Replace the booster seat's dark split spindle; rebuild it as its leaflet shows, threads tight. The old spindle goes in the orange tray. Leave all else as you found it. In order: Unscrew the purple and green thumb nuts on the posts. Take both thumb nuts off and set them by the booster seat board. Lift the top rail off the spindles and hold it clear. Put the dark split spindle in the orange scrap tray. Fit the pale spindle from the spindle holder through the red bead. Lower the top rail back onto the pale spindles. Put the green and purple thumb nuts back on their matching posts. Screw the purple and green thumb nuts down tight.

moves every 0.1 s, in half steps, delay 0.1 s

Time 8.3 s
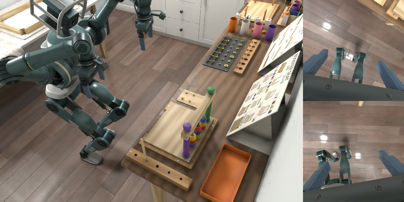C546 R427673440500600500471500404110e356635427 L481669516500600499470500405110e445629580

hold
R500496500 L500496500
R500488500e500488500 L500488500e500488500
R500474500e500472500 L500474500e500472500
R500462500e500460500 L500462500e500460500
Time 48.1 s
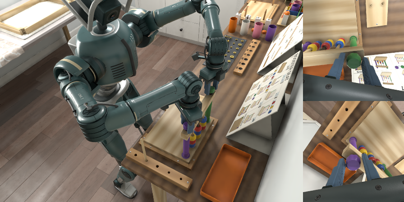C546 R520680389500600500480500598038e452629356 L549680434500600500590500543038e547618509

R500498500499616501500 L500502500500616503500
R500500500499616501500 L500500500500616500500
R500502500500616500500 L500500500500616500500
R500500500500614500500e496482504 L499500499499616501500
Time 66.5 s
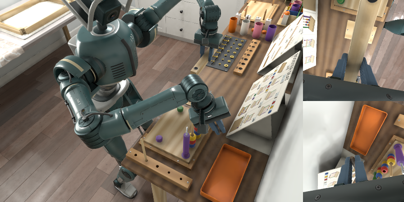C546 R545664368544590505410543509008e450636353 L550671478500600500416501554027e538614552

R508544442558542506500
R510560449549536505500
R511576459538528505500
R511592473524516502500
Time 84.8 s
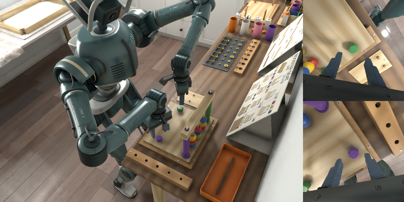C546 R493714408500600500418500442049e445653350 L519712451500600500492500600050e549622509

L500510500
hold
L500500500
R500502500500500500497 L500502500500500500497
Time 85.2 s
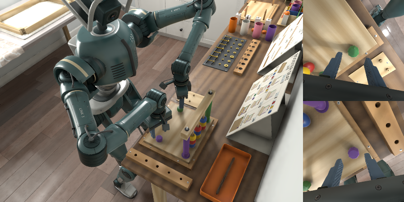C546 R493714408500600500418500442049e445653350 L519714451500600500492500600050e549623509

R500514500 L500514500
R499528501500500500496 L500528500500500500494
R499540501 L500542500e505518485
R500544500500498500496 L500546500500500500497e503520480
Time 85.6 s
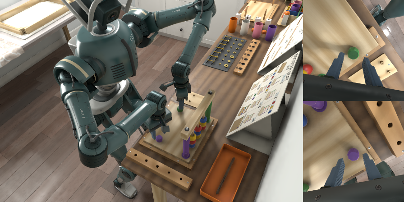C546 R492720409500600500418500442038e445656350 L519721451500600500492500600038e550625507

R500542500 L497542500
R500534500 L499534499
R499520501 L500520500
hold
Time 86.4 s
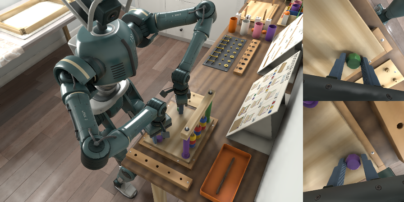C546 R492726409500600500419500442030e445659351 L519727451500600500492500600030e550629504

hold
hold
hold
R501476499 L501476499
R504448496 L503450497500498500500
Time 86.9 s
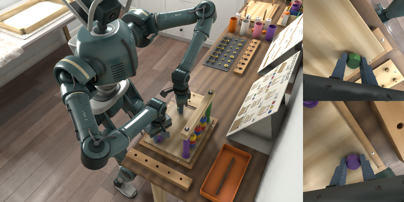C546 R492725409500600501419500442029e445658351 L519725451500600500492500600029e550629504

R507420496499496499500e502454496 L506420497499488499500
R509402495500492500500e503442497 L507402496500474500500
R510392496500486500500 L510390496500460500500e481438538
R509390495501484501500 L510388493500452500500
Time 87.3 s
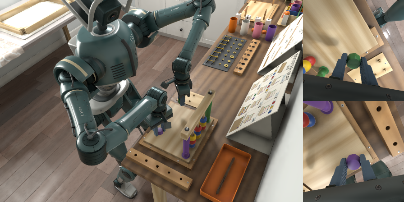C546 R494706408500600500422500437029e445648350 L521706450500600500475500597029e547618512

R510388493500482500500 L510388493500448500500
R513390490500482500500 L513390493501446501500
R520392486500482500500 L522392488501446501500
R529398481501482501500 L532396481500446500500
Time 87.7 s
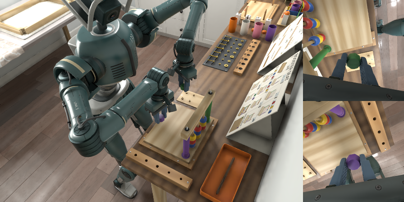C546 R496683406500600500431500428029e445637351 L524683449500600500441500581029e543607518

R546412467500482500500 L550412471501446499500
R562430458500480500500 L569430462501448499500
R576460444500482500500 L585460453500448500500
R582486441499482499500 L592486451500448500500e497498456
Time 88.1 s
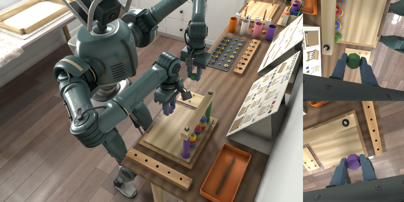C546 R508667397500600501442500419029e450632354 L537667441500600500415500552029e540603515

R571500447499484499500 L579500458501456499500e498502458
R552502462499488499500 L559502469500466497500
R527504479 L530502485500480497500
R510502493
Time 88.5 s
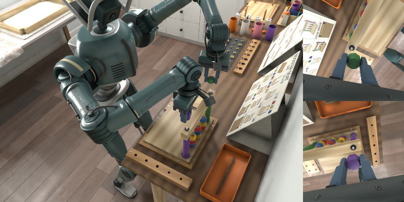C546 R520667389500600501449500414029e455632356 L549667435500600500404500529029e540604508

L500500500499500499500
hold
R500504500 L499502499
R500518500 L499516499
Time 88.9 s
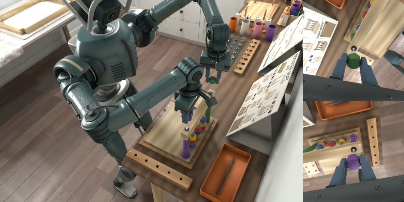C546 R520667389500600500449500414029e454632356 L549667435500600500404500529029e540604508

R500532500 L499532499
R500544500 L500544500
R500546500 L500546500
R499538499 L500536500
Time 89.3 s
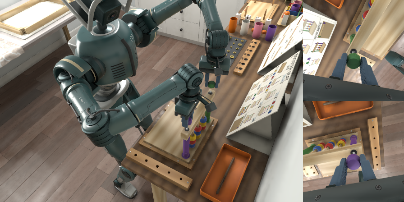C546 R520675389500600500449500414029e454636355 L549675434500600500404500529029e541606507

R499526499 L500524500
R500518500 L500518500
R500516500500506500500 L500516500500508500500
R500510500499546501500e497492500 L500510500500546500500
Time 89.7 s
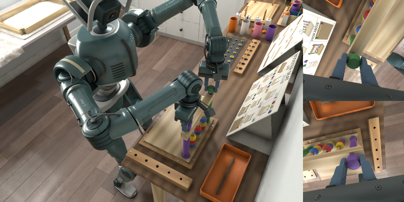C546 R520680389500600500448500415029e454638355 L549680434500600500405500531029e542608507

R500506500499588501500 L500504500499588501500
R500506500500612500500 L500502500499610501500
R501506499500616500500 L499502499499616501500
R501506499499618501500 L499502499500616500500
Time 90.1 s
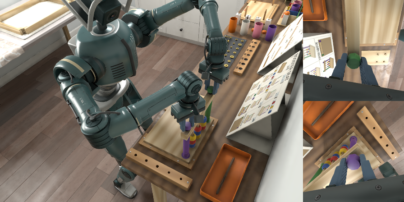C546 R520680389501600500405501469029e453637355 L549680434500600500448500585029e545613508

R499506499499618501500 L499502499501616501500e508518500
R499506499499618501500 L499502499500616503500
R499506499500618503500 L499502499500616503500
R500506500500618503500e500486503 L499502499500616503500
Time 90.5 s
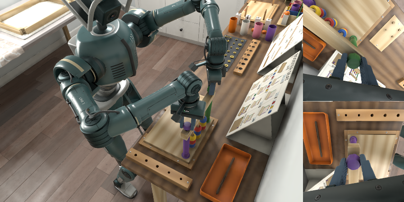C546 R520680389501600500419501559029e453635355 L549680434500600500538500593029e547617509

R499506499500618503500 L499502499500616503500
R499506499500616503500 L499502499500616503500
R499506499500616503500 L499502499500616503500e506514500
R499504499500618503500 L499502499500616503500
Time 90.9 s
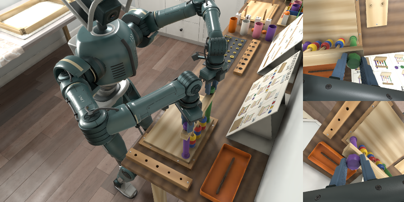C546 R520680389501600500479501598029e453633355 L549680435500600500590500544029e549621509

R500504500500618503500 L499502499500616503500
R500504500500618503500 L499502499500616503500
R499504499501618501500 L499502499500616503500
R499504499501618501500 L499502499500616503500e504514502
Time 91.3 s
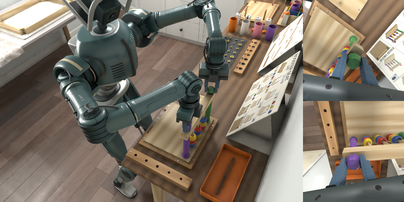C546 R520680389501600500558500581029e452631355 L549680435501600500593499463029e550625509

R500504500501618501500e497484503 L499502499500618503500
R500504500500618503500 L497502500501618504500
R500504500500616503500 L497502500501616504500
R500504500500616500500 L499502499503616503500
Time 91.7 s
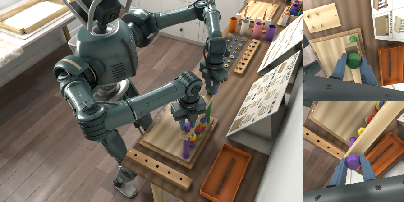C546 R520680389500600500599500511029e452628356 L549680435501600499534499406029e551628509

R500504500500618503500 L499502499501616501500e502508496
R500504500500618503500 L499502499501616501500
R500504500501610501500 L499502499501608501500
R500504500501572501500 L499502499501570501500
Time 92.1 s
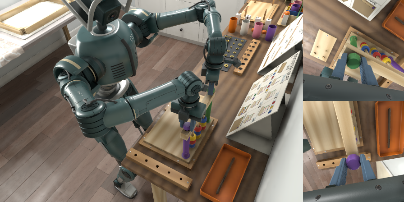C546 R520680389501600500576499435029e451626356 L549680435501600499455500411029e551630509

L499502499501528501500
hold
hold
R500504500501454501510 L499502499501454501510
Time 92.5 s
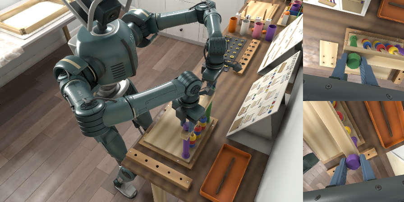C546 R520680389501600500568499426029e451625357 L549680435501600499444500417029e551631509

R500504500500408500509 L499502499501406501509
R500504500500386500500e504510499 L499502499501384499500
R500500500500384500500 L500498500501382499500
R500500500500384500500 L499498501500384500500e496482501
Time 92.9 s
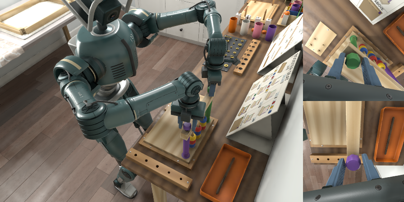C546 R520681389500600500600500490038e452628356 L549680434500600500514500401038e551629509

R500500500501384499500 L501500501500384500500
R500500500503384500500 L500500500501384499500
R500500500500384500500 L500500500501384499500
R500500500500384500500 L500500500500384500500e494482500
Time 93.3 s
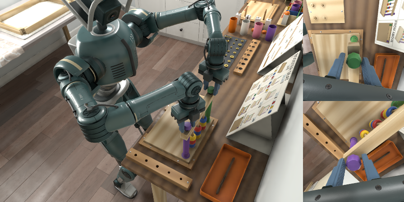C546 R520681389500600500574500567038e452631355 L549680434500600501583500444038e550626509

R500500500501384499500 L500500500500384500500
R500500500501384499500e497506497 L500500500500384497500
R500500500501384499500 L500500500501384499500
R500500500500384500500 L500500500501384499500
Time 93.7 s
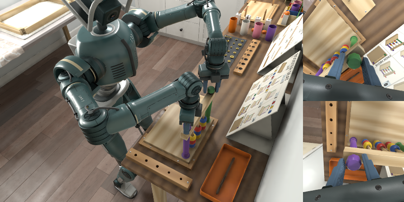C546 R520681389500600500500500600038e453632355 L549680434500600500597500524038e549622509

R500500500500384500500 L500500500500384500500
R500500500501384499500 L500500500499384499500e493480501
R500500500501384499500 L501500501500384497500
R500502500501386499500 L500500500501384499500
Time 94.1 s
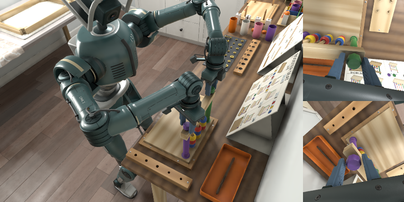C546 R520680389500600500426500567038e453635355 L549680434500600500547500588038e548619509

R500502500501386499500 L500500500500384500500
R500500500501384499500e500502500 L500500500500384500500e489476497
R500500500500384500500 L500500500500384500500
R500500500500384500500 L500500500501384499500
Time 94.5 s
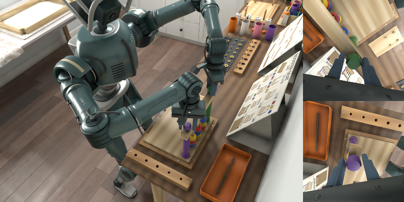C546 R520681389500600500400500490038e453636355 L549681434500600499466500594038e546614508

R500500500501384499500 L500500500501386499500
R500500500501384499500 L500500500500386500500
R500500500500400500480 L500500500500400500480
R500500500500476500500 L500500500500476500500
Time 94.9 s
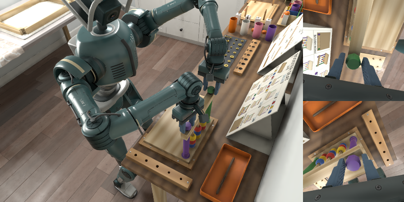C546 R520681389500600500437500422037e454638355 L549681434500600500409500542036e543610508

R500500500500560500500 L500500500500560500500
R500500500499606501500e497488500 L500500500500606500500e510518504
R500500500499616501500 L500500500500616500500
R500500500499616501500 L500500500501616501500
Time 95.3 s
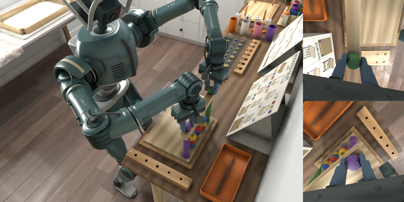C546 R520681389500600500405500470029e453637355 L549681434500600500448500585029e545613508

R500500500499616501500 L500500500500616503500
R500500500499616501500 L500500500499616501500
R500500500499618501500 L500500500499616501500e507514502
R500500500499618501500 L499500499499616501500
